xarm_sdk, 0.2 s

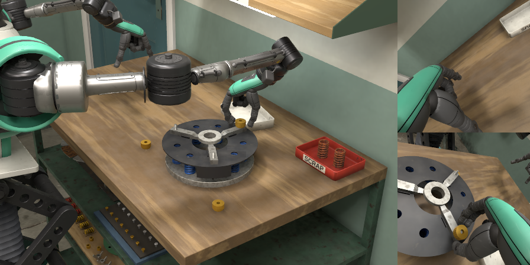R 574 -261 96, -1 -1 -100, -57 82 0, 35, tips 15 21 125, 24 71 125, 6 72 125, -10 40 66, -21 39 59. L 485 155 146, 0 -1 -100, -100 0 0, 72, tips 16 13 123, 15 -106 124, 6 -43 74, -10 -40 66, -22 -39 59. Base. Camera -248 -1308 796, 48 73 -48, 83 -55 0
right.set_servo_cartesian([574.5, -260.7, 95.9, -180.0, -0.7, -145.0])
right.set_gripper_position(310)
right.move_thumb(14.7, 21.4, 124.6)
right.move_index(23.9, 71.4, 125.2)
right.move_middle(6.2, 71.6, 125.4)
right.move_ring(-9.6, 40.1, 65.7)
right.move_little(-21.0, 38.9, 59.2)
left.set_servo_cartesian([485.2, 155.0, 146.3, -179.8, -0.3, -89.9])
left.set_gripper_position(638)
left.move_thumb(15.6, 12.6, 122.6)
left.move_index(15.3, -105.5, 123.8)
left.move_middle(6.2, -43.5, 74.2)
left.move_ring(-9.6, -40.3, 66.4)
left.move_little(-21.7, -39.4, 59.3)
base.move(0.0, 0.0, 0.0)

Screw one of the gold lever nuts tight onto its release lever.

right.set_servo_cartesian([574.4, -260.9, 95.7, -180.0, -0.7, -145.0])
right.set_gripper_position(223)
right.move_thumb(14.7, 27.4, 124.6)
right.move_index(23.9, 67.4, 125.1)
right.move_middle(6.2, 66.6, 125.4)
right.move_ring(-9.7, 40.8, 65.0)
right.move_little(-20.8, 39.2, 59.3)
left.set_servo_cartesian([485.1, 154.9, 146.3, -179.8, -0.3, -89.9])
left.set_gripper_position(639)
left.move_thumb(15.6, 12.5, 122.6)
left.move_index(15.7, -105.9, 123.5)
left.move_middle(6.2, -43.5, 74.3)
left.move_ring(-9.6, -40.6, 66.1)
left.move_little(-21.5, -39.4, 58.7)
